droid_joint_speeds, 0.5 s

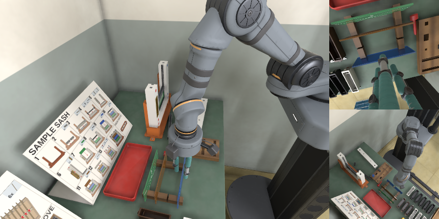R joints -24 -4 46 120 -6 16 -1, 492 208 865, 1 -1 -100, 44 -90 1, 31. Torso joints 825. Base. Camera 478 601 1468, 14 -76 -64, -99 -15 -3

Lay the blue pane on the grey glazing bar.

[-0.01, 0.01, 0.23, -0.05, 0.03, -0.20, 0.07, 0.76, 0.000, 0.000, 0.000, 0.000]
